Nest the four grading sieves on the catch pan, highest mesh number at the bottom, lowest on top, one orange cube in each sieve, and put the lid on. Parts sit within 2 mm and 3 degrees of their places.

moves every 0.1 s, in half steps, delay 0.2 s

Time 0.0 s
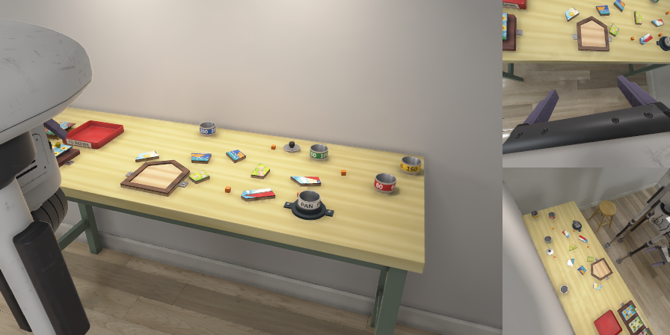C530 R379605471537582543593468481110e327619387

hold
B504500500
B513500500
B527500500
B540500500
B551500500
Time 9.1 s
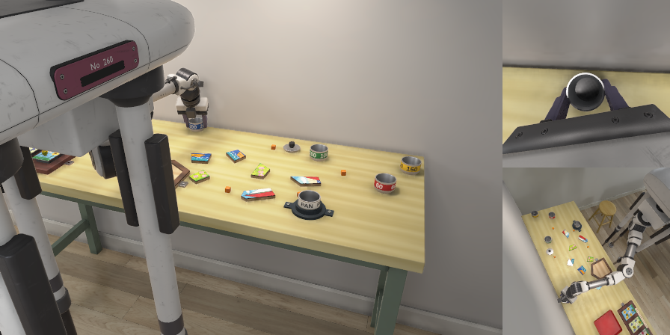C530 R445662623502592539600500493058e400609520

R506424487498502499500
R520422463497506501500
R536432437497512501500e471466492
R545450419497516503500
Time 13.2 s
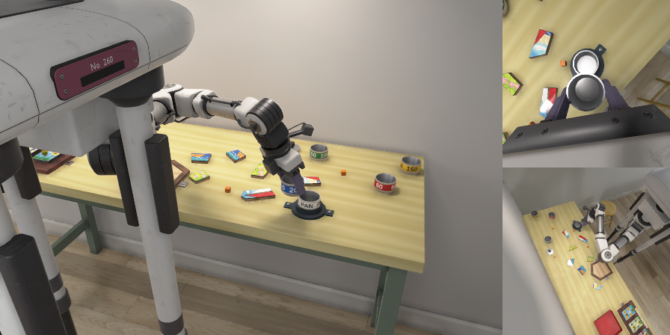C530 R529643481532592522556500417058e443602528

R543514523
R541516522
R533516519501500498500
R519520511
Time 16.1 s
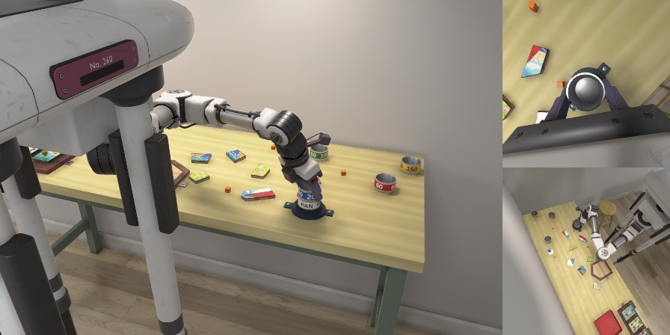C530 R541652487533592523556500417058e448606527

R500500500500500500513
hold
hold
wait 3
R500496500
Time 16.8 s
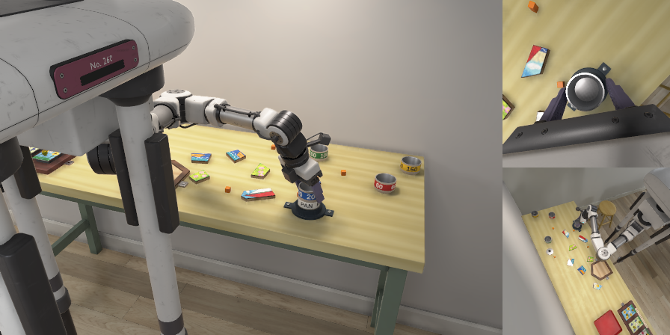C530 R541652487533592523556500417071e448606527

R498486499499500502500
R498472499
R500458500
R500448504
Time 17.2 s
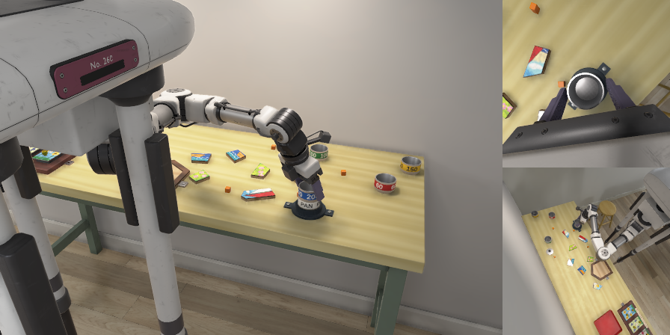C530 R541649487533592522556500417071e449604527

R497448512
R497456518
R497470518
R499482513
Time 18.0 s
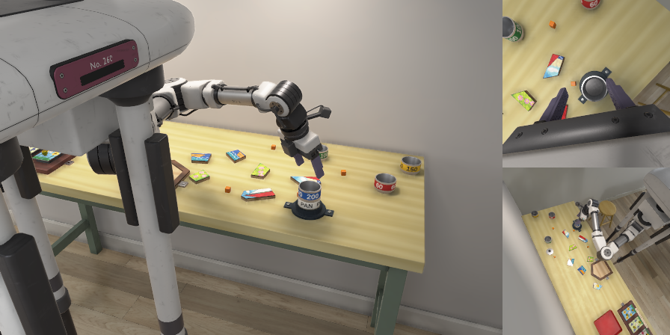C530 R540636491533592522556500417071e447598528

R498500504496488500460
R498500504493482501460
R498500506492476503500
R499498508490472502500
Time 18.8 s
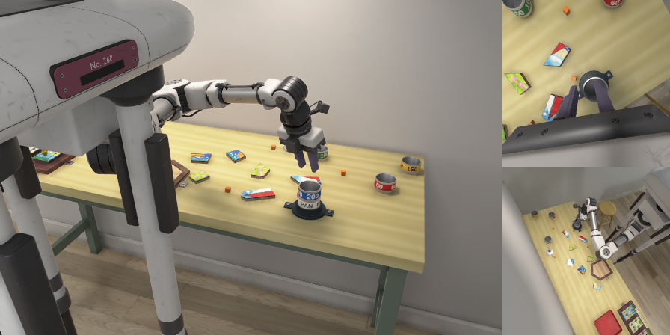C530 R539635493525595521577494436031e449599527

R496500509491466505500e504462502
R497502507492466503500e507476499
R497502507494466504500
R496506509494466504500
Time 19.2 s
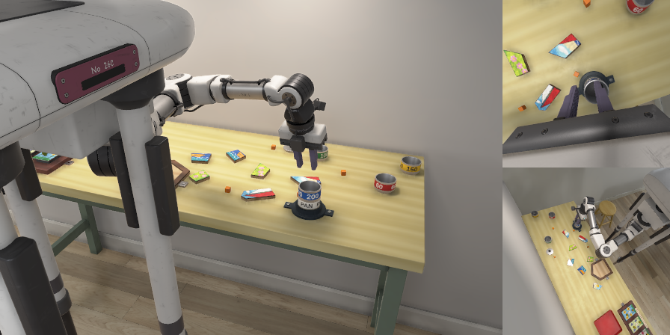C530 R539635495516597521592493461030e451594527

R496506509494466504500
R496506509496466505500
R496508509497466503500
R496510509497466503500
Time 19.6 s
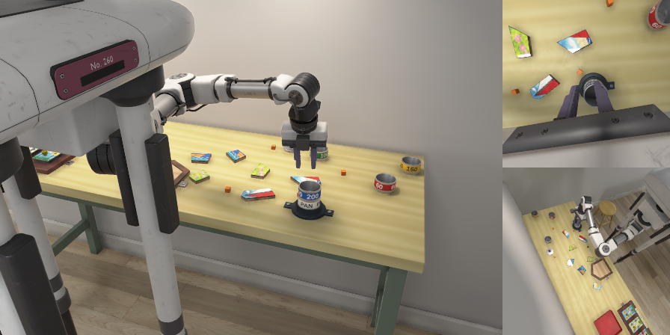C530 R538636496509598520598494483030e453594527

R496512509498466504500
R496516509498466504500
R495520511498466504500
R494526513500466504500
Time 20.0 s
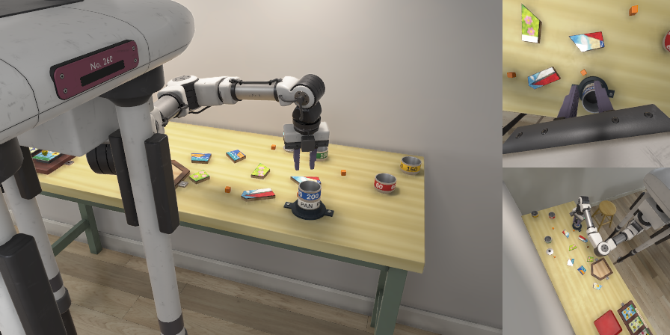C530 R537639499501598519599497512030e456596526

R497534512500466504500
R497546512500472504500
R497552512501478503500
R498548510500488500500
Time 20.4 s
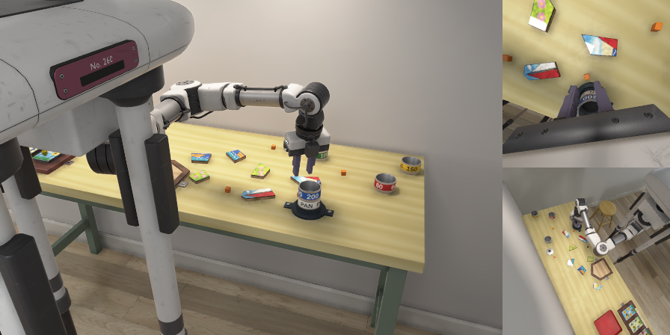C530 R536645501494598518594500533030e457599526

R498536506500496500500
R499518502
hold
R500500500
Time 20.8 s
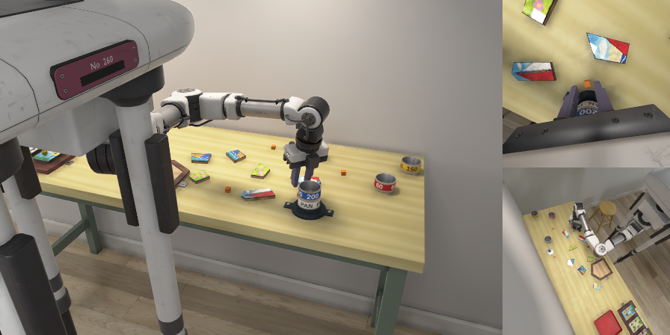C530 R535655503491598518591501541030e456605525

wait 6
R502500501
hold
hold
hold
R501510498500498500500e500498500
R500522496e502490501
R500530496e499488502
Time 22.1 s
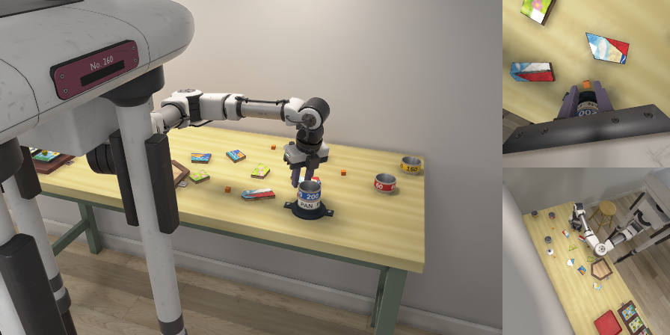C530 R536655503492598518591500541030e456605525

R501532498e500498500
R500528500e500502500
R500522500e498510499
R500510500e498508499
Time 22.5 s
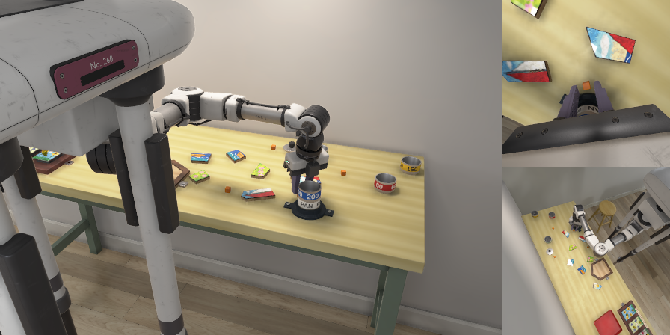C530 R536660502491598518591500541030e456603525

hold
hold
hold
R500500500500500500479
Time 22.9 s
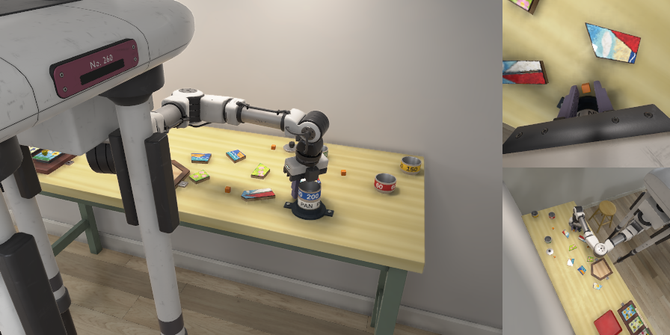C530 R536663502491598518591500541030e456605525

hold
hold
hold
hold
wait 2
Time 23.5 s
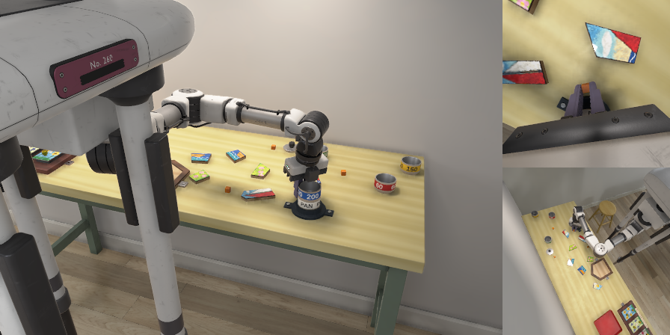C530 R536663502491598518591500541014e456605525

R500500500500500500495
R500500500500500500504
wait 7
R500502500
hold
hold
R500482500
R500460500e501474503
R498436499e502432505
R499418497500504500500e501424503
R501408494497514501500e498418499
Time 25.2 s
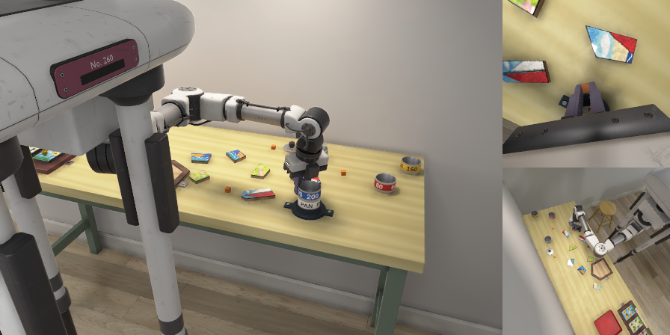C530 R536658502491598518591500541013e456598526

R504410491497526501500e497418497
R504434486498534499500e495446496
R504456485498536499500e494470498
R504476485498536499500
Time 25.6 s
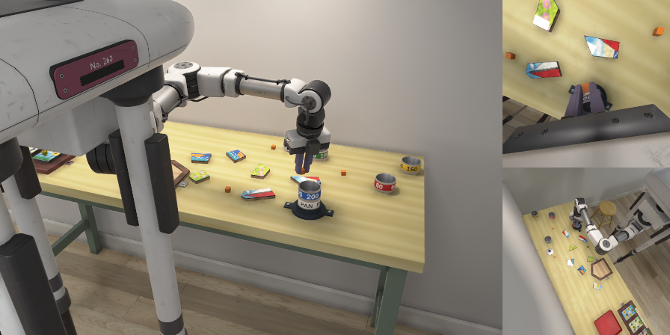C530 R536641501493598518595501532013e456585526

R505484483498538499500
R503492482498538499500
R503496484500536500500
R504500485500536500500
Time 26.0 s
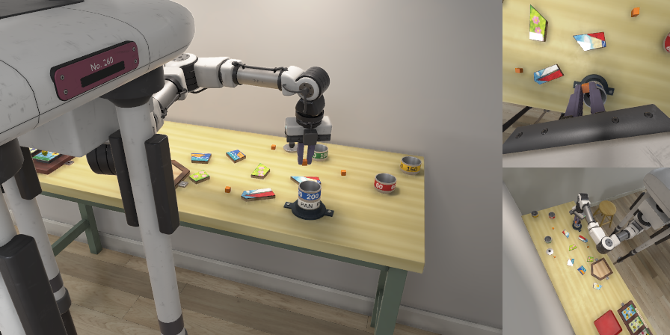C530 R537633497500598518600500501013e455581525

R506502481500538500500
R504504480501538498500e500502500
R503506477503536499500e500498500
R503510477503532499500e502504501
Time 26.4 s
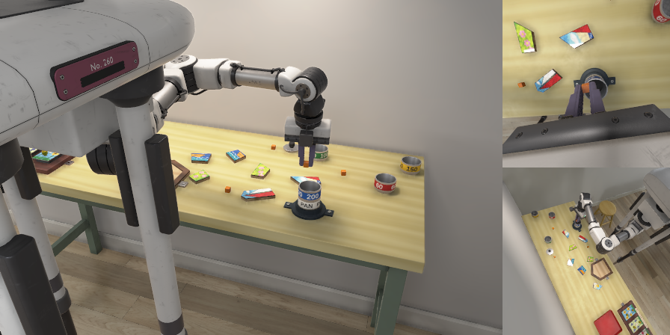C530 R538633493504598517596500473013e455582526

R504516476501528498500e504508500
R505520478500520500500e506512501
R504520480500510500500e509510499
R501514487500504500500
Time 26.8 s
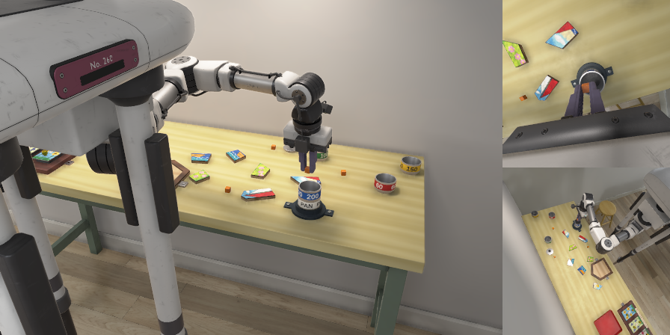C530 R539635489509598517588500453013e456583526

hold
hold
hold
hold
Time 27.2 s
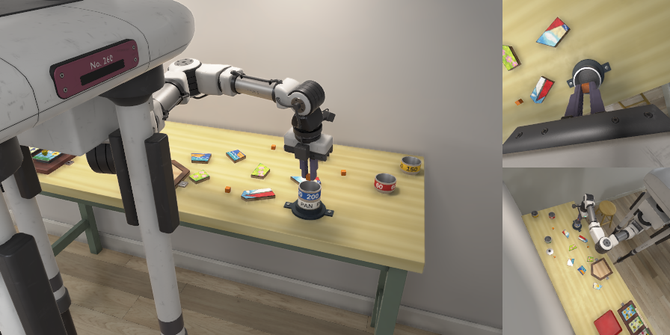C530 R539638486510598517586500449013e457584525

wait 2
R504512502
R506526502
R506534502
R502536501
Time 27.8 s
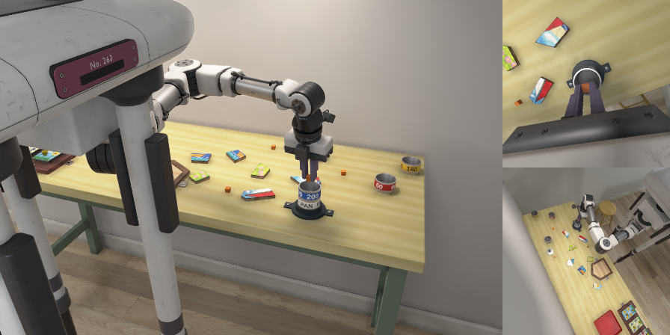C530 R540640486509598517586500449013e457585525

R500536500
R500534500
R500526500
R500518500
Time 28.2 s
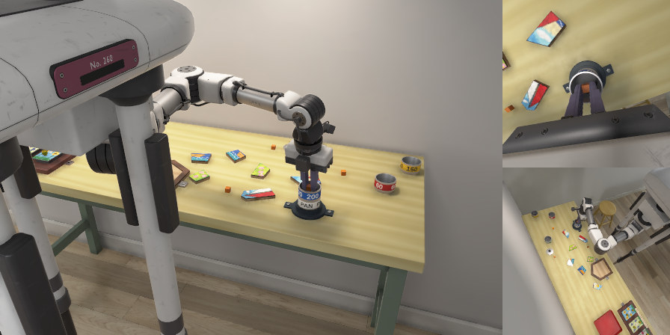C530 R540648486509598517586500449013e458589526

R498514499
R498512499
R500508500
hold
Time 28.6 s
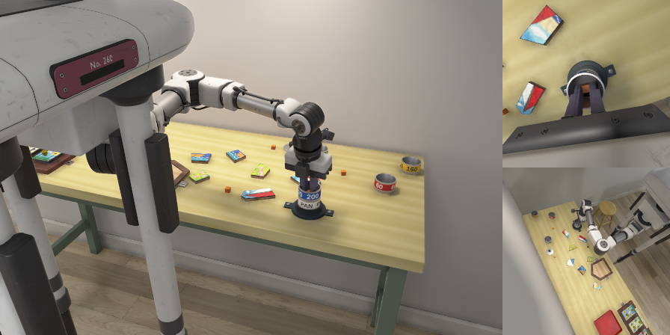C530 R540652486510598517586500449013e458592526

hold
R500500500
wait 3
R500500500500500500510
R500500500500500500505
hold
hold
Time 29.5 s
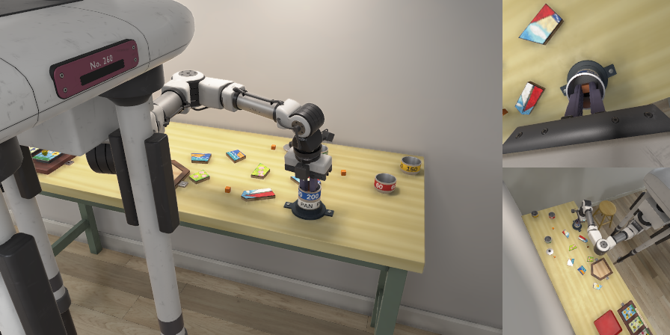C530 R540652486509598517586500449013e458592526

R500496500
R502484501
R501468503
R502454501
